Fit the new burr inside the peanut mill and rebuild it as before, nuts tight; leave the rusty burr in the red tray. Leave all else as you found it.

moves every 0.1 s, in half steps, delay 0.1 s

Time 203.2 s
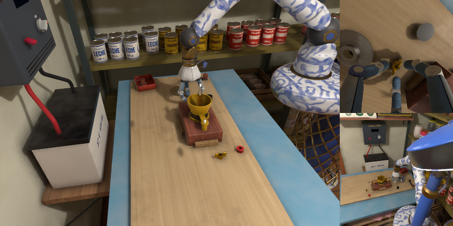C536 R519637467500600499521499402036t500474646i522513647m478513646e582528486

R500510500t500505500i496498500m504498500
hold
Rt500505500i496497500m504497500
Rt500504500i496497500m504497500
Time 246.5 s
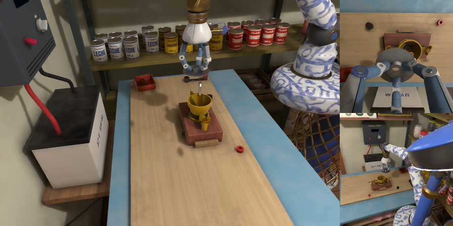C536 R524585432500600499463500407027t500477647i517510646m481511647e596516468

R512524453
R504542478
R502552493
R500552500i487490493
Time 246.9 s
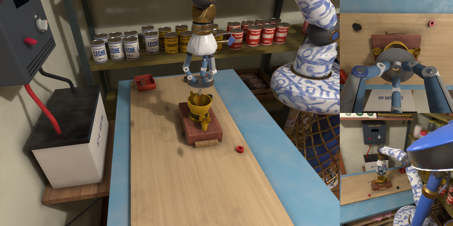C536 R525593425501600499463500407027t500477647i517510646m481511647e595518465

R501542502
R500528500
R500514500t500512495i490491494m513490493
Rt500510496i492492496m511491495
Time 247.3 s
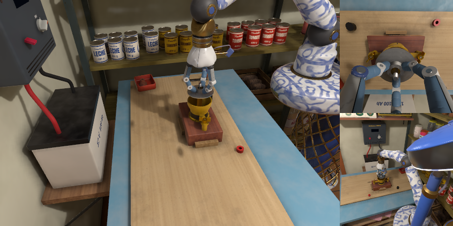C536 R525600425500600499463499407027t500477647i517510646m481511647e593519465

R501500502
Rt500511496
hold
R499500498
